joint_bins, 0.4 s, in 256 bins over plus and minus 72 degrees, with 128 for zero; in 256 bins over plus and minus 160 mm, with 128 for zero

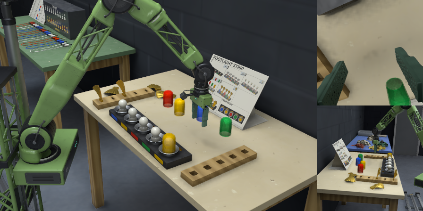R joints -5 29 110 -1 42 161, 766 66 133, -1 -1 -100, -42 91 0, 75. Torso joints 547. Base. Camera 580 -1455 959, 0 90 -44, 100 0 0

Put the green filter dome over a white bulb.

121 140 105 128 139 125 184 128 128 128 128
